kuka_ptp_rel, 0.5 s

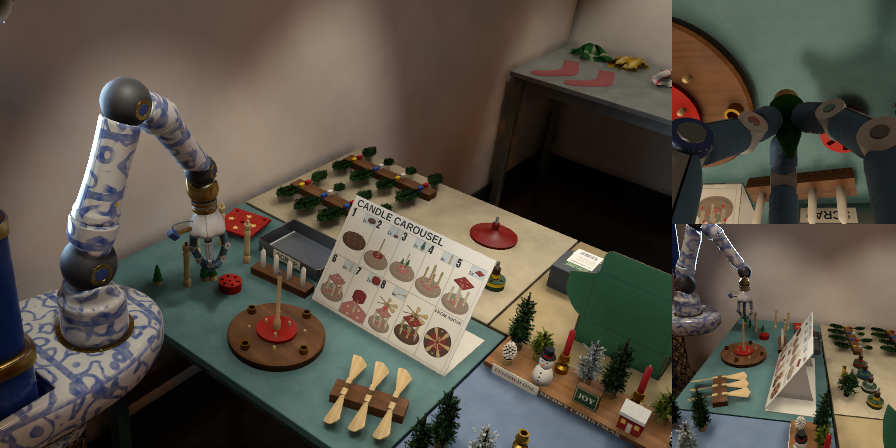R joints 8 13 15 130 -17 39 -29, 395 1 889, 1 -12 -99, 66 74 -8, 9, tips 0 -10 145, 12 7 146, -12 7 146. Torso joints 492. Base. Camera -661 -1124 1937, 70 50 -51, 62 -78 9

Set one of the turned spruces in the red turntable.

PTP_REL {A1 8.04, A2 5.70, A3 -8.33, A4 -6.24, A5 -3.19, A6 -2.22, A7 -2.42}
GRIP(0.0)
SET_middle({middle_x 0.2, middle_y 1.2, middle_z 0.2})
